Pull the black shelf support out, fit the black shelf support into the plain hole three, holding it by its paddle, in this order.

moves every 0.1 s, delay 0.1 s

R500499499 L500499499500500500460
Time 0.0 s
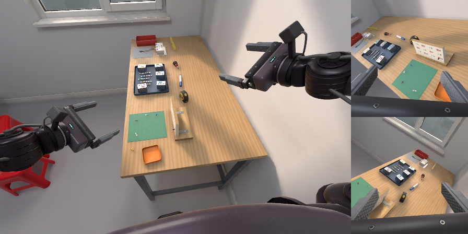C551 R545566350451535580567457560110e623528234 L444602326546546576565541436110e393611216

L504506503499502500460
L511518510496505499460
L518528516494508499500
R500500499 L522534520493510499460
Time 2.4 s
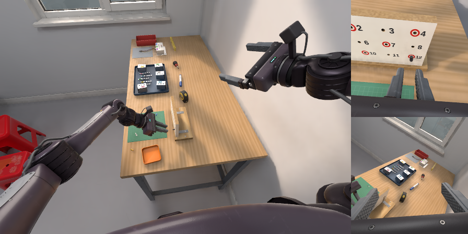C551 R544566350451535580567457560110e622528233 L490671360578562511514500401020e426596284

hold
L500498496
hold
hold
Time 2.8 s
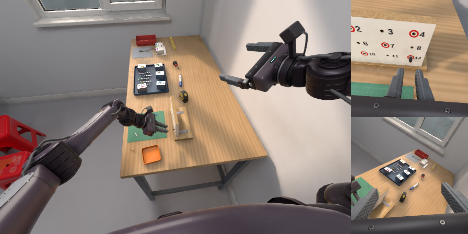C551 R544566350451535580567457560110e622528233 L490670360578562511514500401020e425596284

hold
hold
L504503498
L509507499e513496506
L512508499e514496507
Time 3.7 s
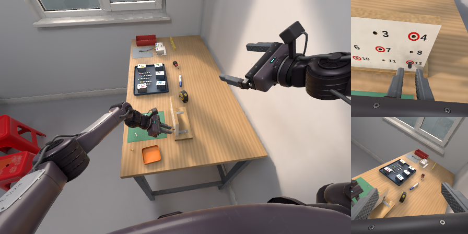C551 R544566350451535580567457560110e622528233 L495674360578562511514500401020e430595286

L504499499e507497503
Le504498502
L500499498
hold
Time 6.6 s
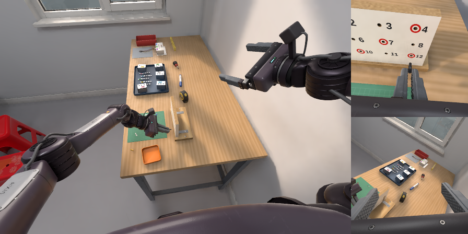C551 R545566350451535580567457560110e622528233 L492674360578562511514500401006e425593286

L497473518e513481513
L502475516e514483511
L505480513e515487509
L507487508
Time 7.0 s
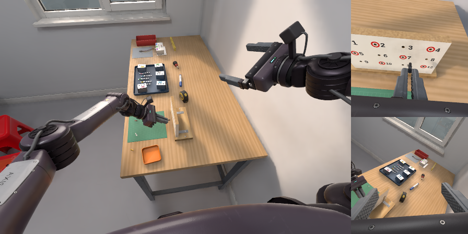C551 R545566350451535580567457560110e622528233 L490664368578562511514500401006e428585290

L506492504
L504495500
hold
hold
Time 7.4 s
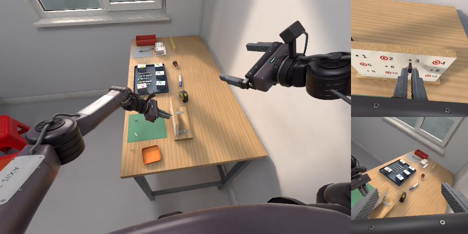C551 R544566350451535580567457560110e622528233 L493659372578562511514500401006e431582292

hold
hold
hold
L500500498
hold
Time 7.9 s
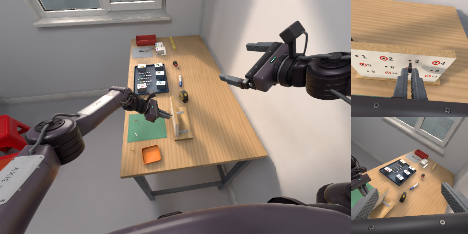C551 R544566350451535580567457560110e622528233 L493659372578562511514500401006e431582292

L502500498
L503499498
L503499498
L502498498
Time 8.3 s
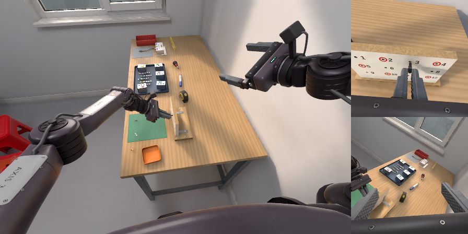C551 R544566350451535580567457560110e622528233 L494659372578562511514500401006e433583292

L503498498
L505498498500500499500
hold
hold
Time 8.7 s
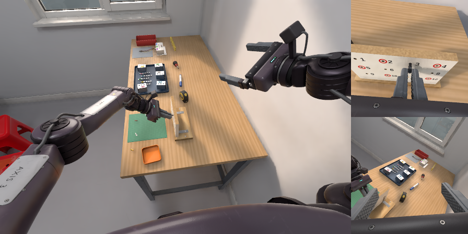C551 R544566350451535580567457560110e622528233 L495659372578562511514500401006e434583293

hold
L502497497
L503497497
L504497497
L506497498
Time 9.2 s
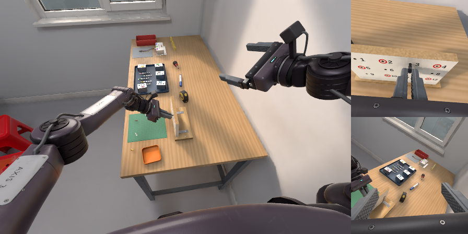C551 R545566350451535580567457560110e622528233 L495659372578562511514500401006e434583292

L507497498
L508497498501501499500
L509497498
L508498497
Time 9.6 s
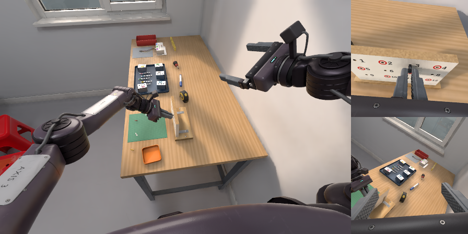C551 R545566350451535580567457560110e623528233 L496659373578562511514500401006e435583293

hold
L506498497
hold
hold
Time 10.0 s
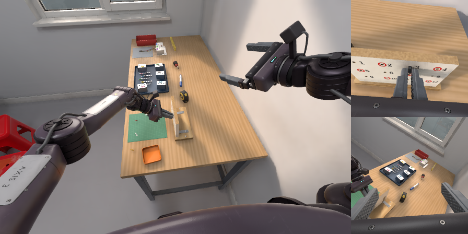C551 R545566350451535580567457560110e623528233 L497659373578562511514500401006e436583293

L504498497
L502498497
L500498498500500500500
L500498498
L500498498
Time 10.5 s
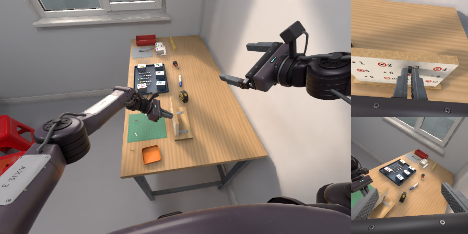C551 R545566350451535580567457560110e622528233 L496659372578562511514500401006e435582293

hold
hold
L500498498500500499516
hold
hold
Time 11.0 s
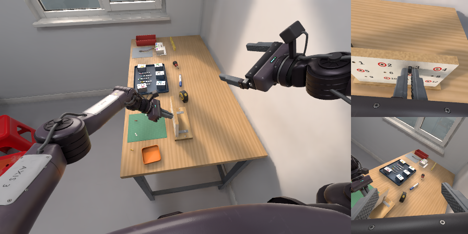C551 R544566350451535580567457560110e622528233 L496659372578562510514499401006e435582293

hold
hold
hold
L492496496500500500518
L480490494
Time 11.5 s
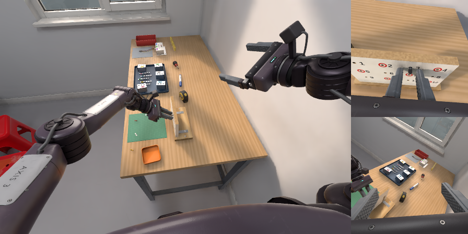C551 R544566350451535580567457560110e622528233 L496659373578561510514499401022e435582293

L470481494
L466472493
L468468492
L475471493500500500500
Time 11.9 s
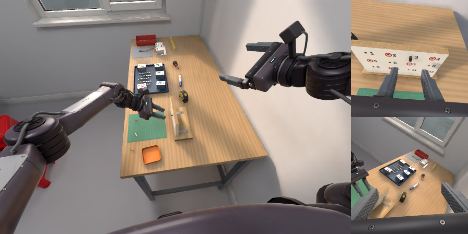C551 R544566349451535580567457560110e622528233 L485651371578561511514500401040e421579291

L485479495
L494490497
hold
hold
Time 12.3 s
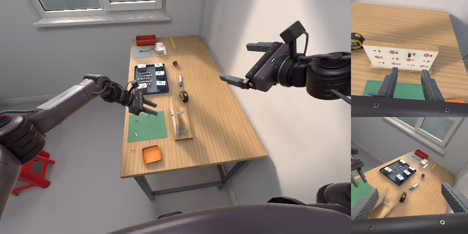C551 R545566350451535580567457560110e622528233 L478642370578562511514500401040e412575288

hold
hold
hold
hold
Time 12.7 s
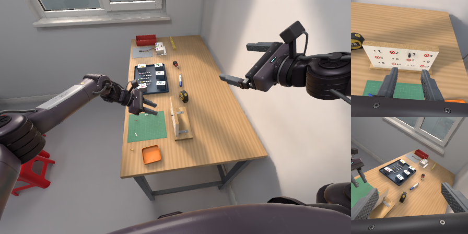C551 R545566350451535580567457560110e622528233 L478643370578562511514500401040e412575288

hold
hold
hold
hold
